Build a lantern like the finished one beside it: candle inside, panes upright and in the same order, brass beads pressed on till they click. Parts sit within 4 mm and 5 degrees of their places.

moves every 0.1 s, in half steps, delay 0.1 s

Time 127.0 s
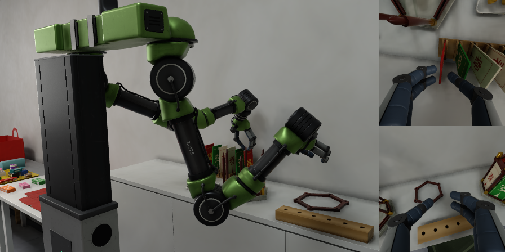C508 R604572537564558551562500422032t500475645i512524647m488524647e513596498 L566590662525596509429512569020t500519645i512482646m488482646e486546610

L501518502
L498508501
hold
hold
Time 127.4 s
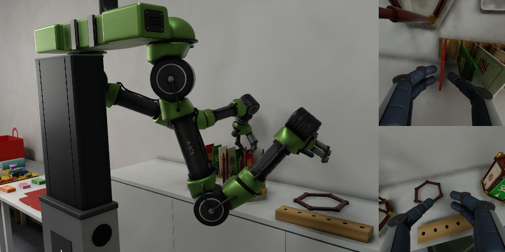C508 R604572537564558551562500422032t500475645i512524647m488524647e513596498 L567593662525596509429512569020t500519645i512482646m488482646e486546610

Lt500496500i500504500m500504500
hold
Lt500495500i500504500m500504500
Lt500495500i500504500m500504500
Lt500495500i500504500m500504500
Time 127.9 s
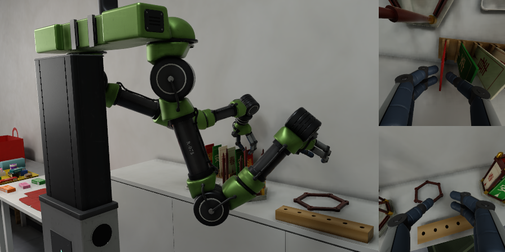C508 R604572537564558551562500422032t500475645i512524647m488524647e513596498 L567593662525596509429512569013t500515645i512485646m488485646e486546610

Lt500495500i500505500m500505500
Lt500495500i500505500m500505500
Lt500495500i500505500m500505500
Lt500501500i500502500m500502500
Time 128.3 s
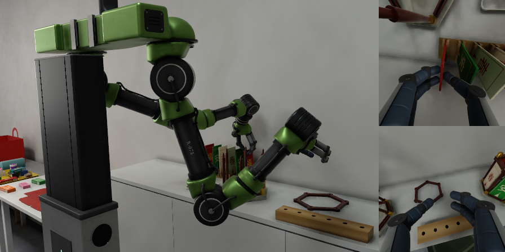C508 R604572537564558551562500422032t500475645i512524647m488524647e513596498 L567593662525596509429512569001t500509646i512491647m488491647e486546610

Lt500494497i500504498m500504498
L496496500t500488494i500509496m500509496
L496486500t500483491i500512494m500512494
L496472500
L496458500i500512494m500512494
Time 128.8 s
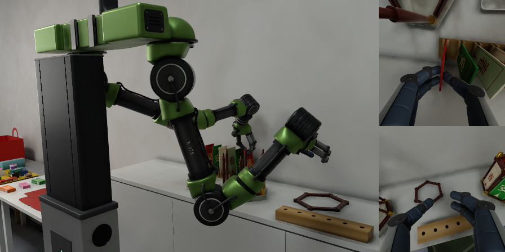C508 R604572537564558551562500422032t500475645i512524647m488524647e513596498 L567593662525596509429512569000t500508645i512492646m488492646e486545610

L496450500
L495460498
hold
hold
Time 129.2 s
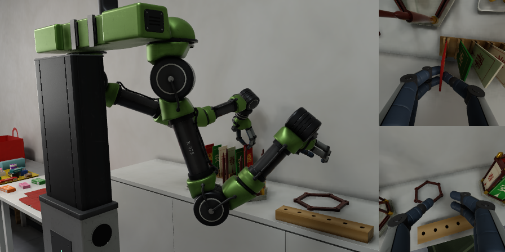C508 R604572537564558551562500422032t500475645i512524647m488524647e513596498 L567586662525596509429512569000t500507644i512492646m488492646e487544610

L497496499
hold
hold
hold
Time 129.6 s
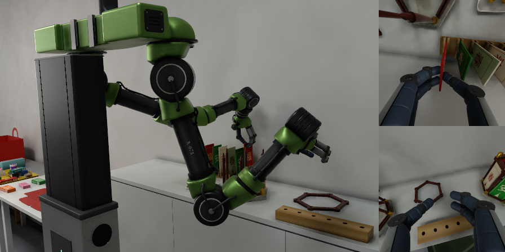C508 R604572537564558551562500422032t500475645i512524647m488524647e513596498 L567585662525596509429512569000t500507644i512492646m488492646e487544610

L499496494499518503500
L503494488496536506500
L509490478493558508500
L513486472492574511500
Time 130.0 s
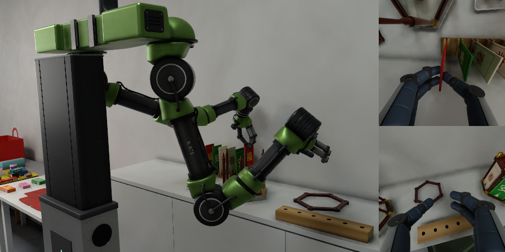C508 R604572537564558551562500422032t500475645i512524647m488524647e513596498 L568585661524597505437511577000t500507644i512492646m488492646e487544610

L515484466492588511500
L516484464493594508500
L518484458494598505500
L518482456496600502500
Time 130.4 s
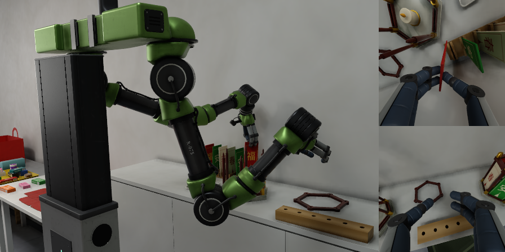C508 R604572537564558551562500422032t500475645i512524647m488524647e513596498 L571583654516598489485513598000t500507644i512492646m488492646e487545609

L521480452496600497500
L524478448496600491500
L524482448497596484500
L521488447498590481500
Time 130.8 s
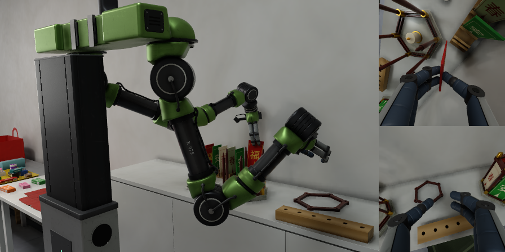C508 R604572537564558551562500422032t500475645i512524647m488524647e513596498 L575580647510598480534515593000t500507644i512492646m488492646e486547609

L509498454500574482500
L493504459504554485500
L477514462504532489500
L469518464
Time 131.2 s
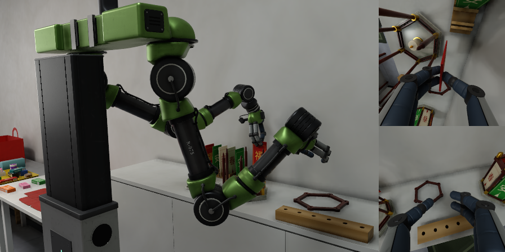C508 R604572537564558551562500422032t500475645i512524647m488524647e513596498 L576580639510597477568510572000t500507644i512492646m488492646e484552607

L473514473
hold
hold
hold
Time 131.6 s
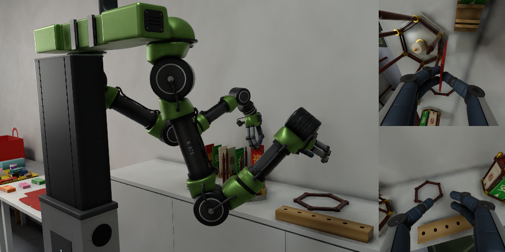C508 R604572537564558551562500422032t500475645i512524647m488524647e513596498 L573582635511597477572508569000t500507644i512492646m488492646e480559605

L496500500
hold
hold
Lt500486493i500513494m500513494
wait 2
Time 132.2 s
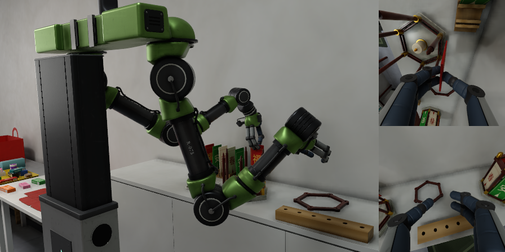C508 R604572537564558551562500422032t500475645i512524647m488524647e513596498 L573582635511597477571509569000t500507644i512492646m488492646e480559605

L490500489
L481500480498500501500
L475500472
L473500473
L480508481
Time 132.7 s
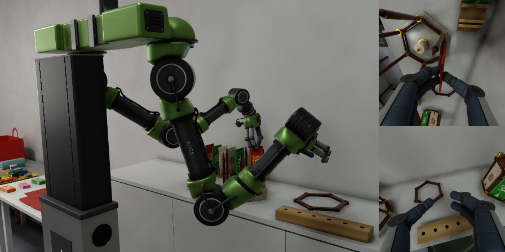C508 R604572537564558551562500422032t500475645i512524647m488524647e513596498 L571583632511597476571509569000t500507644i512492646m488492646e478562603

L487518491
L494524496
L496528500
L497528499
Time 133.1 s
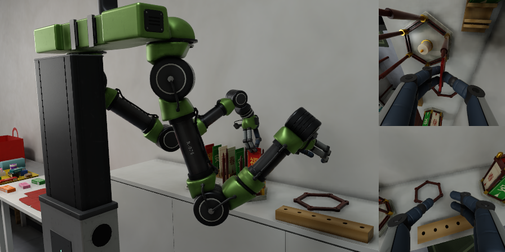C508 R604572537564558551562500422032t500475645i512524647m488524647e513596498 L569586631510597476571509569000t500507644i512492646m488492646e476565602

L496526500
L497516499
L496508500
hold
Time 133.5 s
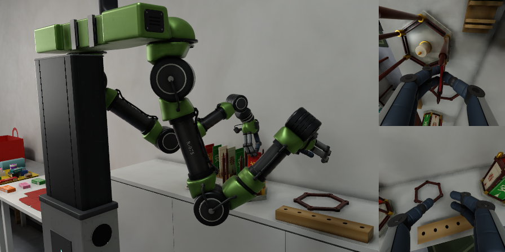C508 R604572537564558551562500422032t500475645i512524647m488524647e513596498 L569590631510597476571510569000t500507644i512492646m488492646e475566602

hold
hold
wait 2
Lt500490496i500510496m500510496
L496498497t500493498i500508497m500508497
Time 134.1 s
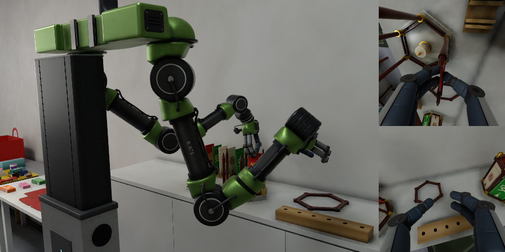C508 R604572537564558551562500422032t500475645i512524647m488524647e513596498 L569590631510597476571510569000t500507644i512492646m488492646e475566602

L496498495t500495499i500506498m500506498
L494500496498500501500t500496499i500505498m500505498
Li500504498m500504498
L496502500t500497499
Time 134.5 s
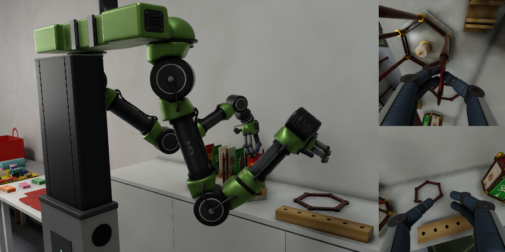C508 R604572537564558551562500422032t500475645i512524647m488524647e513596498 L569590630510597476571510569000t500509646i512492646m488492646e475566602

L496504500i500503499m500503499
L497506499t500498499
Li500503499m500503499
Li500503499
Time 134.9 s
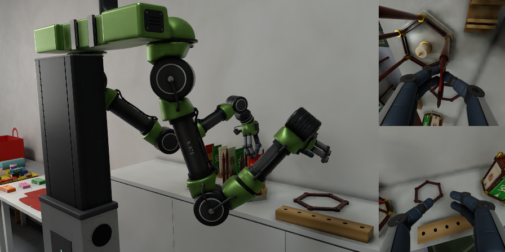C508 R604572537564558551562500422032t500475645i512524647m488524647e513596498 L569591630510596475571510569001t500509645i512491647m488491647e475566602

Lm500503499
hold
Li500502499
hold
L496500500
hold
Lt500501500i500499500m500499500
hold
Lt500501500i500499500
Lt500501500i500499500m500499500
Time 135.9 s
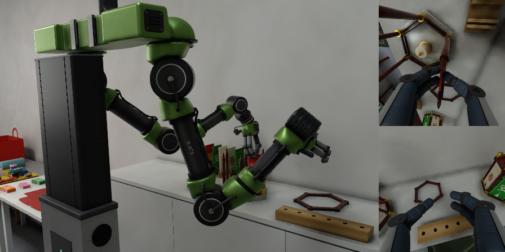C508 R604572537564558551562500422032t500475645i512524647m488524647e513596498 L568591630510596475571510569003t500510646i512490647m488490647e475566602

hold
Lt500501500i500499500m500499500
Li500499500m500499500
Lt500501500
Li500499500m500499500
Lt500501500
Li500499500m500499500
Lt500501500i500499500m500499500
hold
Lt500501500i500499500m500499500
Lt500504500i500497500m500497500
Lt500507500i500494500m500494500
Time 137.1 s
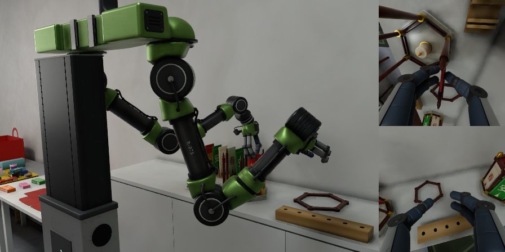C508 R604572537564558551562500422032t500475645i512524647m488524647e513596498 L569591630510596475571510569008t500513646i512487647m488487647e475566602

hold
Lt500504500i500496500
hold
hold
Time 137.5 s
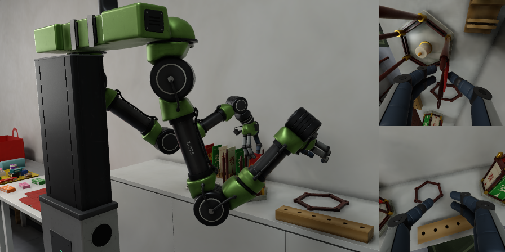C508 R604572537564558551562500422032t500475645i512524647m488524647e513596498 L569591630510596475571510569020t500519646i512482647m488482647e475566602

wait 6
L496496502503500496500t500495500i500505500m500506500
L497494504506500495500
L497494504506500495500t500494500i500505500m500506500
Lt500494500i500505500m500506500
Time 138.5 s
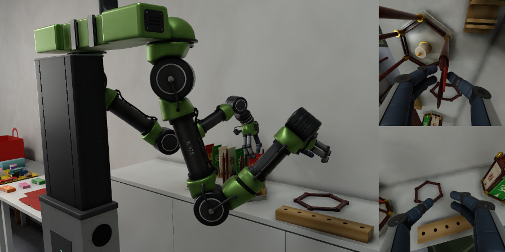C508 R604572537564558551562500422032t500475645i512524647m488524647e513596498 L569591631511597477571508570013t500516646i512485647m488486647e474567601

Lt500494500i500505500m500506500
Lt500494500i500505500m500506500
Lt500494500i500505500m500506500
Lt500499500i500505500m500501500
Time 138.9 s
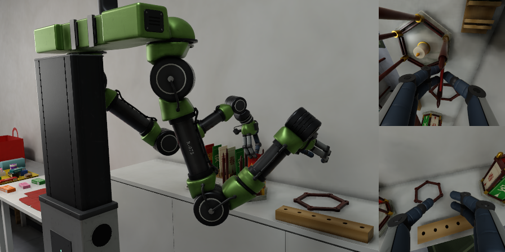C508 R604572537564558551562500422032t500475645i512524647m488524647e513596498 L569591631512597478572507570002t500510646i512490647m488491648e474567601

Lt500496498i500503499m500505498
Lt500489495i500507497m500510496
L496496500t500483491i500511494m500514493
L496492500t500482491i500512494m500515493
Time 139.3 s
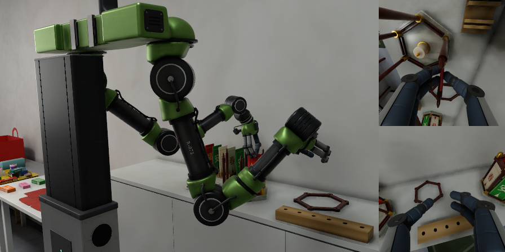C508 R604572537564558551562500422032t500475645i512524647m488524647e513596498 L569591631512597478572507570000t500509646i512492647m488493647e474568601

Li500512494
hold
hold
hold
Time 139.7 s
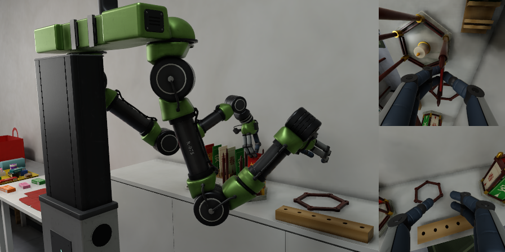C508 R604572537564558551562500422032t500475645i512524647m488524647e513596498 L569590631512597478572507570000t500508645i512492646m488493647e474567601

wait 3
L496496497t500487494i500509496m500511495
L496496495498500501500t500490496i500507497m500509496
L496498495t500492497i500505498m500507497
L496500495t500494497i500504498m500506497
L495502498498500501500t500494498i500503499
L495504498t500495498m500505498
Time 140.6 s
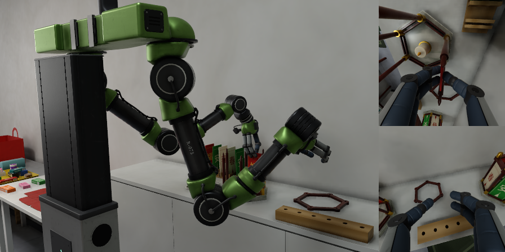C508 R604572537564558551562500422032t500475645i512524647m488524647e513596498 L568590630512597477572507569000t500509646i512491647m488492647e474567601

L496504500t500496499i500503499
L496504500m500505498
Lt500496499i500502499
L497502499m500504498
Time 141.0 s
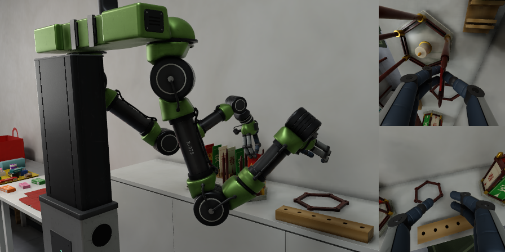C508 R604572537564558551562500422032t500475645i512524647m488524647e513596498 L568591630511597477572508569000t500509646i512491647m488492647e474567601

Lt500497498
hold
Lt500497499
Lm500504499
hold
L496500500
Lt500501500i500499500m500499500
hold
Lt500501500i500499500m500499500
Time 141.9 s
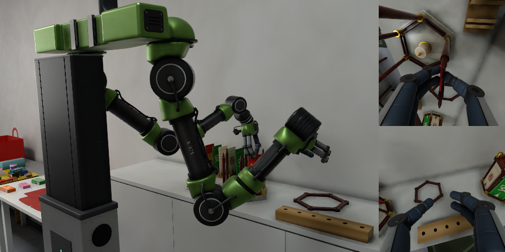C508 R604572537564558551562500422032t500475645i512524647m488524647e513596498 L568591630511597477572508569002t500510646i512490647m488491648e474567601

Lt500501500i500499500m500499500
Lm500499500
Lt500501500i500499500m500499500
Li500499500m500499500
Lt500501500m500499500
Li500499500m500499500
Lt500501500m500499500
Li500499500m500499500
Lt500501500i500499500m500499500
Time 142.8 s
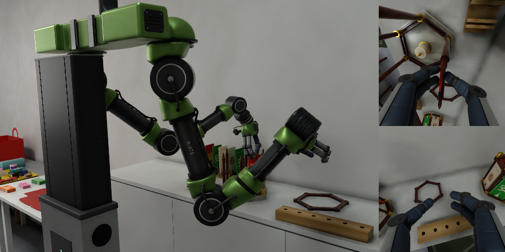C508 R604572537564558551562500422032t500475645i512524647m488524647e513596498 L568591630511597477572508569008t500513646i512487647m488488648e474568601

Lm500499500
Lt500501500i500499500m500499500
L497494499t500506499i500495500m500495499
L497474499i500495500m500495499
L497450499
L496432500t500502500
L496432500
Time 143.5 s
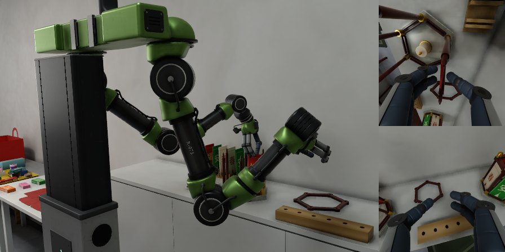C508 R604572537564558551562500422032t500475645i512524647m488524647e513596498 L568587630512597477571508569018t500518645i512483647m488483647e476566602

L496450500m500499500
hold
hold
hold
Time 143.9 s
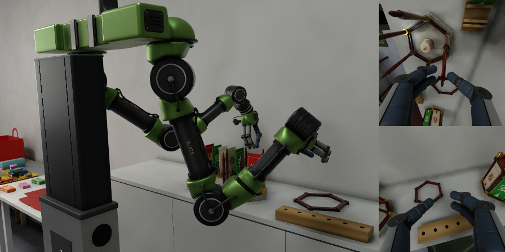C508 R604572537564558551562500422032t500475645i512524647m488524647e513596498 L568579630511597477571508569019t500519645i512482647m488482647e477563602

hold
hold
R496494500 L497492499
R496480500e503482501 L497480499e501480502
R496460500e503464501 L496462500e501462502
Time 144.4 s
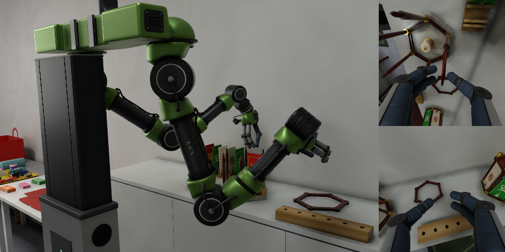C508 R604571537564558551562500422032t500475645i512524647m488524647e514596498 L568578630511597477571508569019t500519645i512482647m488482647e478563602

R497444499e504448500 L496444500e501446502
R497438499e504442500 L496438500e503440501
R496442500e503442501 L496442500e501440502
R496456500e498452501 L496456500e500450500
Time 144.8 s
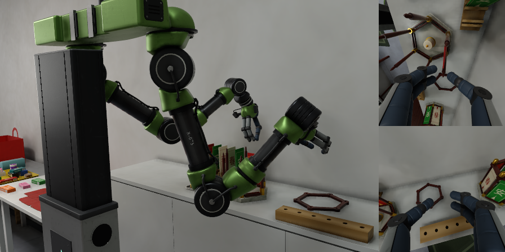C508 R604562537564558551562500422032t500475645i512524647m488524647e514587498 L568569630511597477572508569019t500519645i512482647m488482647e478554602

hold
hold
hold
R497496499
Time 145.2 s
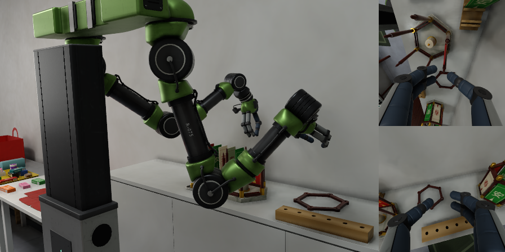C508 R604559537564558551562500422032t500475645i512524647m488524647e513583498 L568567630511597477571508569019t500519645i512482647m488482647e477551602

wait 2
Li500499500
hold
Lt500503500i500497500m500498500
Lt500511500i500490500m500489500
